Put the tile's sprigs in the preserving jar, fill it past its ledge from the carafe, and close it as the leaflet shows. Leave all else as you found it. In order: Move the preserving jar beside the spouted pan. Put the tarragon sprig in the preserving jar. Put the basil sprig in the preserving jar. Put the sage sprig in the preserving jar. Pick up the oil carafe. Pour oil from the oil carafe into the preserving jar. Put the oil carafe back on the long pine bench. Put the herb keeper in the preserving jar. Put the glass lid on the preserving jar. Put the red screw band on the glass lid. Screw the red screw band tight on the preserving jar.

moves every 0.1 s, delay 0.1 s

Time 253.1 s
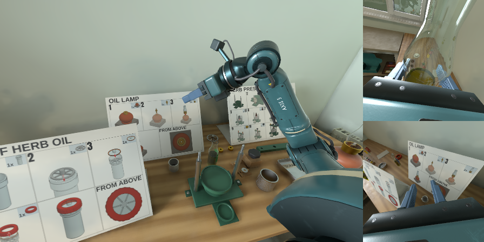C532 R509542351431558545554500584037e591570316 L332533279405531498498500600073e375518205 E473532

E447502
hold
hold
hold
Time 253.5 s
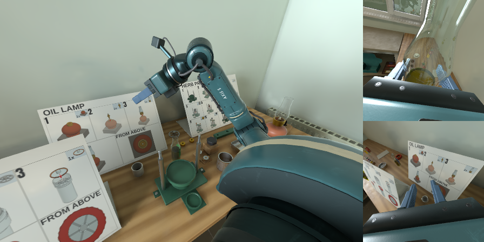C533 R470542348421558522527500596037e560569339 L324532225410531469468500595073e387517168 E455533

hold
hold
hold
R500493499500502500500
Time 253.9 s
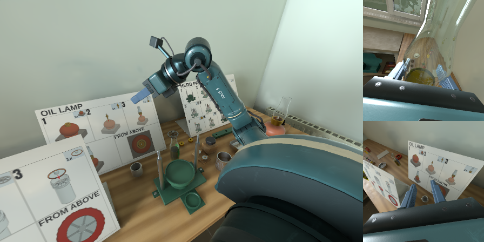C533 R469542347421558521526500597037e559569339 L324532224410531469467500594073e388517167 E455533

R499483499500504500500
R498470498500508500500
R497463499500511499500
R499469504499512498500e481467511
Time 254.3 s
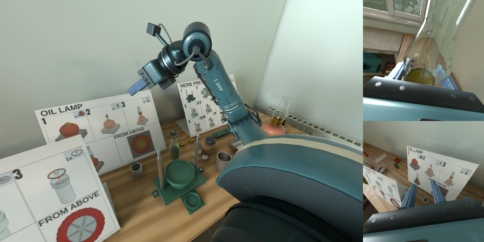C533 R468533347423558527534500594037e555564342 L324532224410531469467500594073e388517167 E455533

R502484511498512496500e494470506
R506508523496511492500e512479501
R509527531493510490500e518493498
R510539536492509489500e516503497
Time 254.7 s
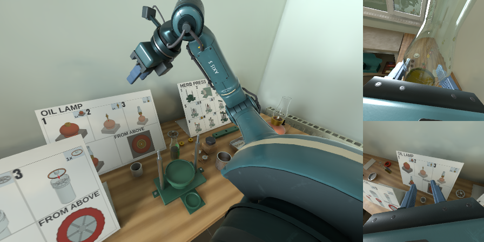C533 R469529352432564536547500588037e552552345 L324532224410531469467500594073e388517167 E455533

R510542536492509488500
R511543536492509488500
R511541535493509488500
R512542535493509489500
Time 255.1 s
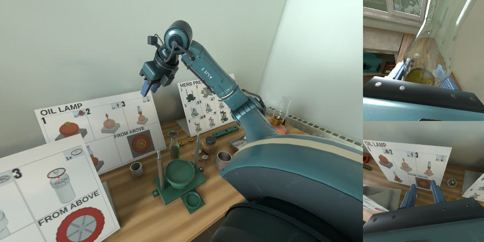C533 R473545367449578536559502581037e556554344 L324532224410531469467500594073e388517167 E455533

R512543532494509491500
R515544528496509494500
R516544525497509496500
R517546524498510498500
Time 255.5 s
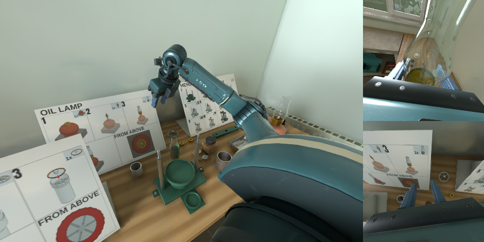C533 R480566381465588534570500571037e558557343 L324532224410531469467500594073e388517167 E455533

R517546523498510499500
R518546522498510499500
R517545522499509498500
R517544522499509498500
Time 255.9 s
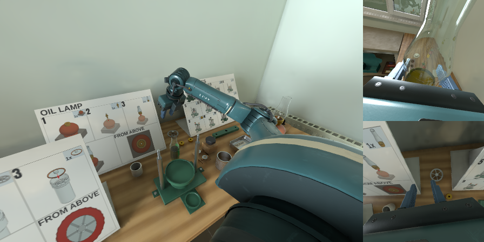C533 R487585391472589535580501560037e565561340 L324532224410531469467500594073e388517167 E455533

R516541521499509499500
R512532516499507499500
R508520509499504499500
R504510504
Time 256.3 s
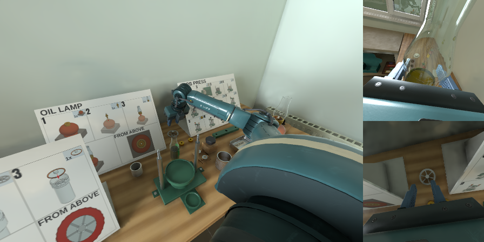C533 R493601399478591536586500551037e567565338 L324532224410531469467500594073e388517167 E455533

hold
hold
hold
hold
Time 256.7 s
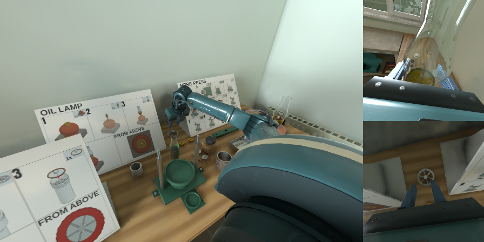C533 R494602399479591536586500551037e567565338 L324532224410531469467500594073e388517167 E455533

R500504502
R499510505
R498519509
R497525512
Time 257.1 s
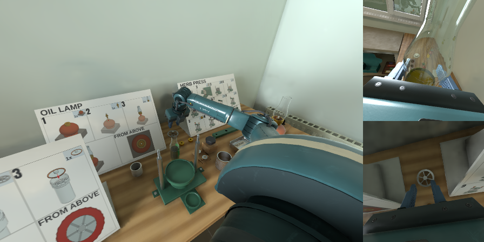C533 R493605401479591536586500551037e566566338 L324532224410531469467500594073e388517167 E455533

R496526511
R497523509
R497517506
R498513505
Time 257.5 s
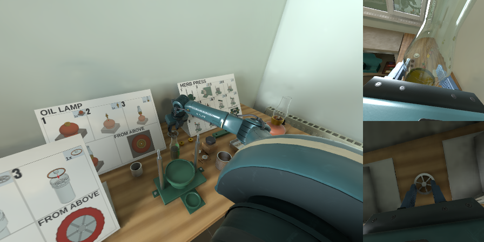C533 R492614405479591536586500551037e562570338 L324532224410531469467500594073e388517167 E455533

R498509503
R500506502
R500502501
R500500500
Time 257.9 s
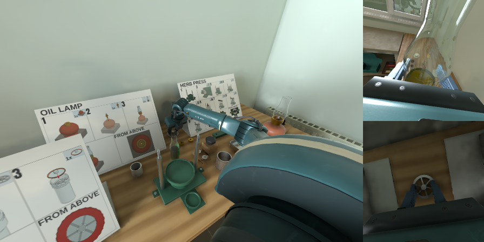C533 R492619406479591536586500551037e561571338 L324532224410531469467500594073e388517167 E455533

hold
R500500500500500500472
hold
hold
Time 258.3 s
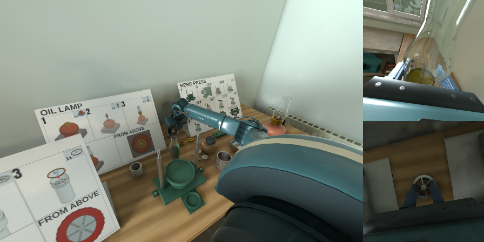C533 R492619406479591536586500551031e561571338 L324532224410531469467500594073e388517167 E455533

hold
hold
hold
hold
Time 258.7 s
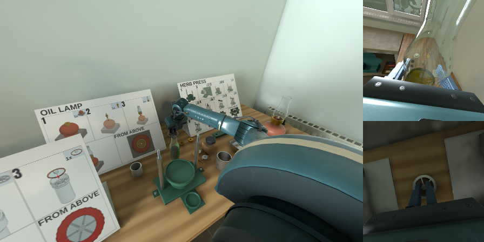C533 R492619406479591536586500551013e560571338 L324532224410531469467500594073e388517167 E455533

hold
R501495499
R502489498
R503480497
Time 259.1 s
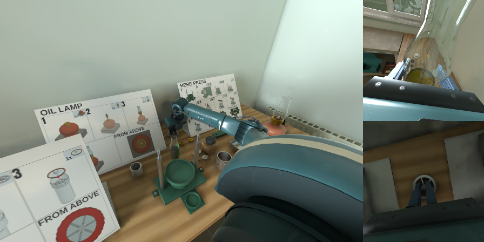C533 R492618406479591536586500551013e561571338 L324532224410531469467500594073e388517167 E455533

R504474494
R504467489
R506462485
R507459482
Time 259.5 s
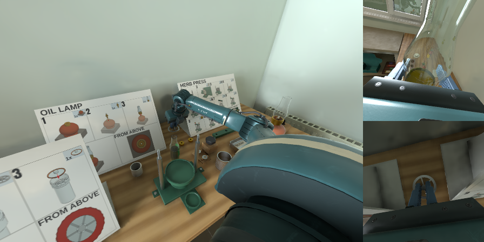C533 R493606403479591537586500551013e564567338 L324532224410531469467500594073e388517167 E455533

R508456479
R508456478
R508456478
R508458479
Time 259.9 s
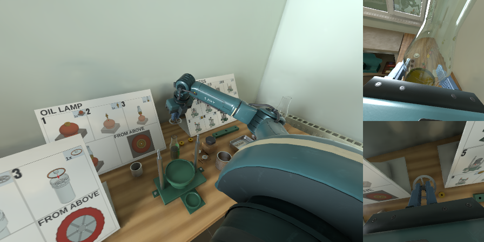C533 R496587394479591537586500551013e570561338 L324532224410531469467500594073e388517167 E455533

R507461480
R506470485
R504480490
R502491496
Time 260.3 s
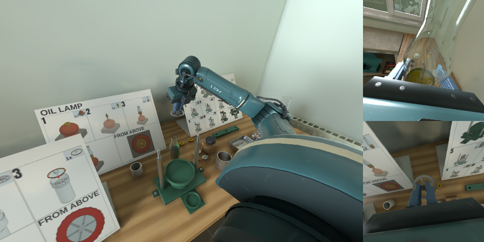C533 R499574387479591537586500551013e572556338 L324532224410531469467500594073e388517168 E455533

R500497499
R500500500
hold
hold
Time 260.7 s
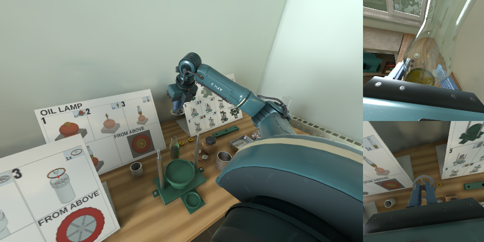C533 R499571386479591536586500551013e572555338 L324532224410531469467500594073e388517167 E455533

hold
B499501497
B498504490
B496509478
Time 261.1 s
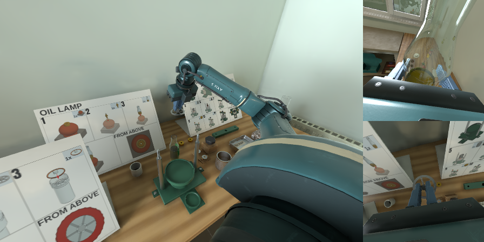C533 R499571386479591536586500551013e572555339 L324532224410531469467500594073e388517167 E455533

B494514466
B492518454
B490522445
B489525437
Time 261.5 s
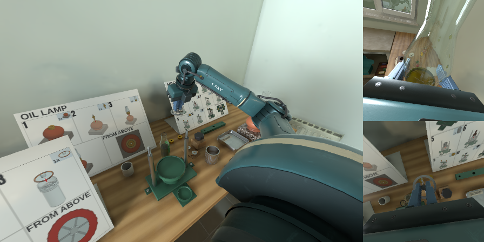C533 R499571386479591536586500551013e572555338 L324532224410531469467500594073e388517167 E455533

B488527430
B488530425
B487531421
B487532420
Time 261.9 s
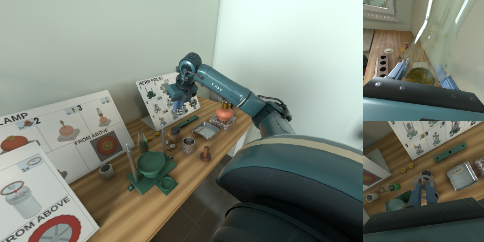C533 R499571386479591536586500551013e569555342 L324532224410531468467500594073e390517166 E455533

B487532419
B488531422
B488529427
B489527432
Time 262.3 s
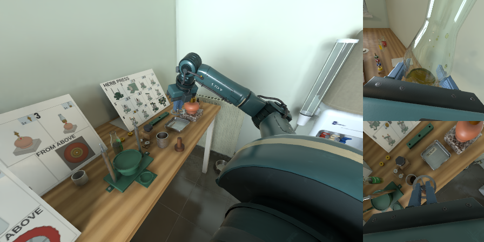C533 R499571386478591536586500551013e569555342 L324532224410531468467500594073e390517166 E455533

B490524440
B491520448
B493516459
B495512469
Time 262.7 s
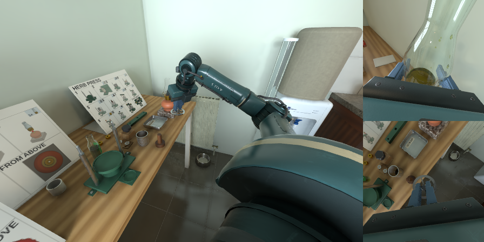C533 R499571386479591536586500551013e571555340 L324532224410531468467500594073e389517167 E455533

B497507481
B498503492
B498502499
B497505501
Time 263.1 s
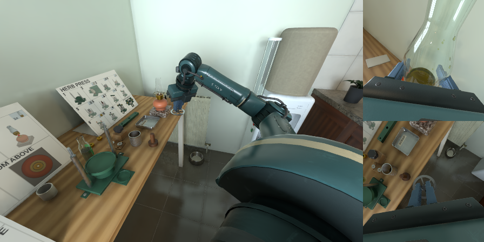C533 R499571386479591536586500551013e572555338 L324532224410531469467500594073e388517167 E455533

B494509500
B491514500
B489517500
B487521500
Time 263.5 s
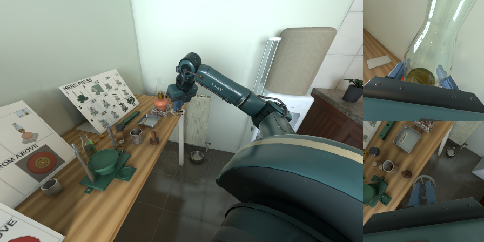C533 R499571386479591536586500551013e572555339 L324532224410531469467500594073e388517168 E455533

B485524499
B483527499
B482529499
B480532500
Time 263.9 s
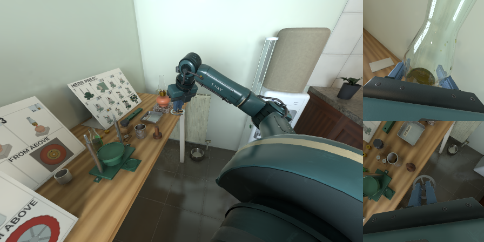C533 R499571386479591536586500551013e572555340 L324532224410531469467500594073e388517169 E455533

B479534500
B477536500
B477538499
B476539499
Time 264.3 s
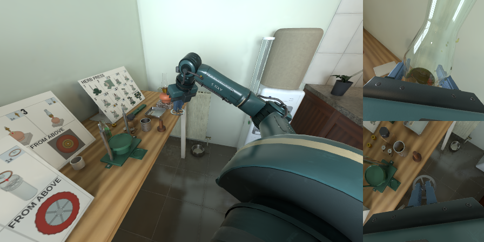C533 R499571386479591536586500551013e572555341 L324532224410531469467500594073e388517170 E455533

B475539500
B475539500
B475540500
B476540499
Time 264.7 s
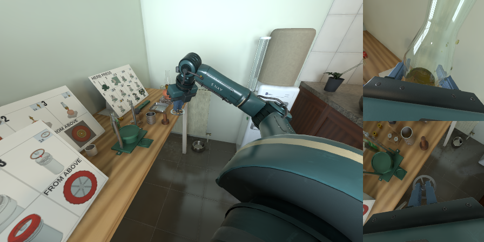C533 R499571386479591536586500551013e572555341 L324532224410531469467500594073e388517170 E455533

B475540500
B476538500
B477536500
B478535499
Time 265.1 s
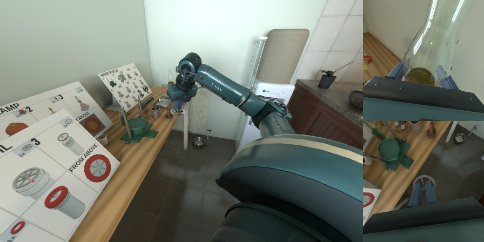C533 R499571386479591536586500551013e572555339 L324532224410531469467500594073e388517168 E455533

B480533499
B481531500
B483528500
B484524500
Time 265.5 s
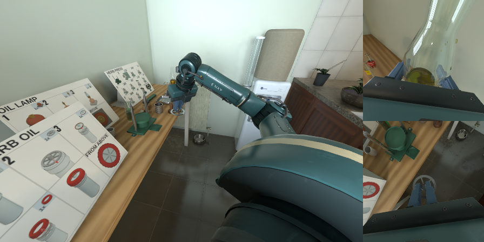C533 R499571386479591536586500551013e572555340 L324532224410531469467500594073e388517169 E455533

B486521499
B489518500
B491515500
B493511500
